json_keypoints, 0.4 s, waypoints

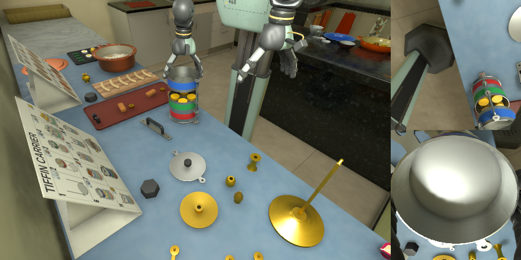R 422 -96 1077, 1 -2 -100, -82 57 -2, 126, tips 0 -79 143, 23 69 147, 0 74 145, -23 70 147. L 448 244 1182, 0 0 -100, 83 -56 0, 126, tips 0 85 139, 23 -84 140, 0 -84 140, -23 -84 140. Base. Camera 1028 399 1456, -61 -43 -67, -59 81 2
{"right": {"points": [420.4, -93.7, 1196.5, 481.8, -137.4, 1078.0, 361.9, -53.9, 1075.1], "thumb": [0.0, -78.5, 143.5], "index": [23.0, 68.8, 146.9], "middle": [0.0, 73.6, 144.7], "ring": [-23.0, 69.5, 146.6]}, "left": {"points": [449.1, 244.3, 1301.5, 509.2, 203.3, 1181.3, 387.8, 284.7, 1181.7], "thumb": [0.0, 85.5, 138.7], "index": [23.0, -83.9, 140.4], "middle": [0.0, -83.7, 140.3], "ring": [-23.0, -84.4, 140.2]}, "base": [0.0, 0.0, 0.000]}

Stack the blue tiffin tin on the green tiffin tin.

{"right": {"points": [420.3, -94.1, 1192.6, 478.9, -135.8, 1074.0, 364.8, -56.2, 1071.3], "thumb": [0.0, -62.4, 149.5], "index": [23.0, 61.1, 149.0], "middle": [0.0, 68.6, 147.1], "ring": [-23.0, 55.7, 150.5]}, "left": {"points": [449.1, 244.4, 1301.5, 509.3, 203.3, 1181.3, 387.9, 284.7, 1181.6], "thumb": [0.0, 85.7, 138.1], "index": [23.0, -84.7, 140.3], "middle": [0.0, -83.8, 140.3], "ring": [-23.0, -84.5, 140.1]}, "base": [0.1, 0.0, 0.000]}
